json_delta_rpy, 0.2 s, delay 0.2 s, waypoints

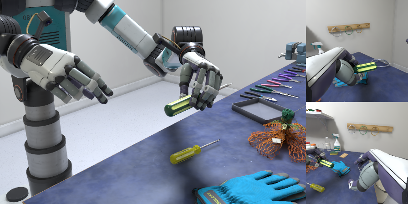R 522 -149 224, 33 55 -77, 95 -20 26, 51, tips 15 15 122, 24 81 123, 7 81 123, -9 31 78, -18 32 70. L 610 35 175, 18 -62 -77, -91 20 -38, 17, tips 14 -30 122, 21 -64 123, 4 -61 122, -12 -55 118, -28 -59 108. Camera 984 -493 423, -63 69 -36, 74 67 -2

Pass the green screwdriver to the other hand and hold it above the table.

{"right": {"position": {"x": -1.4, "y": -2.6, "z": -0.3}, "rotation": {"roll": -0.3, "pitch": -0.2, "yaw": -0.4}, "thumb": {"thumb_x": 0.0, "thumb_y": -0.2, "thumb_z": 0.0}, "index": {"index_x": 0.0, "index_y": -0.2, "index_z": 0.0}, "middle": {"middle_x": 0.1, "middle_y": -0.4, "middle_z": 0.0}, "ring": {"ring_x": 0.0, "ring_y": -0.1, "ring_z": -0.3}, "little": {"little_x": 0.6, "little_y": -0.4, "little_z": -0.2}}, "left": {"position": {"x": 0.2, "y": 0.6, "z": -0.2}, "grip": 0.03, "thumb": {"thumb_x": 6.2, "thumb_y": -23.0, "thumb_z": -9.0}, "index": {"index_x": -0.9, "index_y": 15.0, "index_z": -4.1}, "middle": {"middle_x": 0.2, "middle_y": 3.4, "middle_z": -1.3}, "ring": {"ring_x": -0.2, "ring_y": -0.3, "ring_z": 0.7}, "little": {"little_x": 0.1, "little_y": -0.7, "little_z": 0.0}}}
